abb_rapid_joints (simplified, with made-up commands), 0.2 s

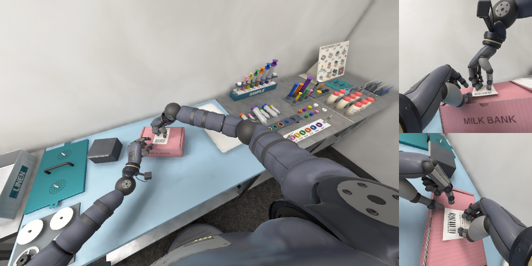R joints 61 16 -71 73 53 -55 12, 623 19 954, 1 0 -100, 74 68 0, 25, tips 15 27 124, 21 67 125, 4 67 125, -12 67 122, -28 69 109. L joints 19 35 -53 96 -83 -27 143, 580 79 967, 68 -54 -49, -62 -7 -78, 6, tips 15 -32 124, 15 -62 126, 6 -44 74, -10 -40 66, -22 -39 60. Torso joints 800. Base. Head -19 50. Camera 119 -25 1508, 61 -21 -76, -33 -94 0
T_ROB_R: MoveAbsJ [61.1,16.1,-71.0,73.5,53.1,-54.6,12.2], v10, fine, tool0;
T_ROB_R: g_MoveTo 25.2;
T_ROB_R: Set_thumb [15.4,26.7,124.5];
T_ROB_R: Set_index [20.7,66.5,125.4];
T_ROB_R: Set_middle [3.8,67.4,125.3];
T_ROB_R: Set_ring [-12.3,67.1,121.6];
T_ROB_R: Set_little [-27.7,69.4,109.4];
T_ROB_L: MoveAbsJ [19.0,34.9,-53.4,95.9,-83.1,-27.0,143.0], v10, fine, tool0;
T_ROB_L: g_MoveTo 5.6;
T_ROB_L: Set_thumb [15.0,-32.1,124.4];
T_ROB_L: Set_index [15.3,-61.5,125.6];
T_ROB_L: Set_middle [6.1,-43.9,73.7];
T_ROB_L: Set_ring [-10.1,-40.2,66.1];
T_ROB_L: Set_little [-21.7,-38.8,59.6];
Set_torso [800.2];
Set_base [0.0,0.0,0.0];
Set_head [-19.2,49.6];

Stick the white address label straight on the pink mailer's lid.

T_ROB_R: MoveAbsJ [60.7,15.3,-71.6,71.0,53.8,-54.6,11.0], v50, fine, tool0;
T_ROB_R: g_MoveTo 30.7;
T_ROB_R: Set_thumb [15.6,26.8,124.4];
T_ROB_R: Set_index [20.4,72.1,127.0];
T_ROB_R: Set_middle [3.2,71.9,128.1];
T_ROB_R: Set_little [-27.6,69.3,109.3];
T_ROB_L: MoveAbsJ [19.1,34.7,-52.9,96.0,-79.7,-26.5,139.8], v10, fine, tool0;
T_ROB_L: g_MoveTo 5.8;
T_ROB_L: Set_thumb [14.9,-32.1,124.4];
T_ROB_L: Set_index [15.1,-61.5,125.6];
T_ROB_L: Set_middle [6.2,-43.9,73.5];
T_ROB_L: Set_ring [-10.2,-40.3,66.2];
T_ROB_L: Set_little [-21.4,-38.7,59.6];
Set_head [-19.1,49.6];
